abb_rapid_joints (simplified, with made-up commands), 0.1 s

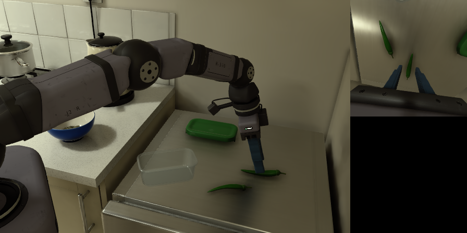R joints -13 72 41 -15 57 58, 697 86 46, 24 -17 -96, 61 79 1, 46. Torso joints 867. Camera 159 -477 598, 39 79 -48, 90 -44 0
MoveAbsJ [-12.9,71.6,41.0,-14.9,56.6,57.5], v10, fine, tool0;
g_MoveTo 46.2;
Set_torso [866.5];

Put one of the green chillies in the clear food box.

MoveAbsJ [-13.0,72.6,40.6,-15.3,55.8,57.8], v80, fine, tool0;
